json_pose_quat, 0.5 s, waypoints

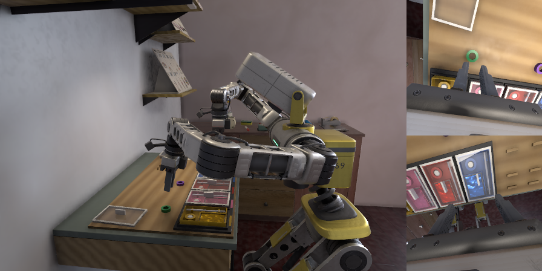R 314 -155 171, 0 0 -100, -7 -100 0, 80. L 482 92 101, 21 -3 -98, -11 -99 1, 22. Base. Camera 296 911 479, 8 -97 -24, -100 -8 -2
{"right": {"position": [0.314, -0.155, 0.171], "rotation": [0.000, -0.999, 0.034, -0.002], "gripper": 0.080}, "left": {"position": [0.482, 0.092, 0.101], "rotation": [0.008, 0.993, -0.055, 0.104], "gripper": 0.022}, "base": [0.000, 0.000, 0.000]}

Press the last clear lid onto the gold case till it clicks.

{"left": {"position": [0.636, 0.141, 0.078], "rotation": [0.009, 0.992, -0.074, 0.106]}}
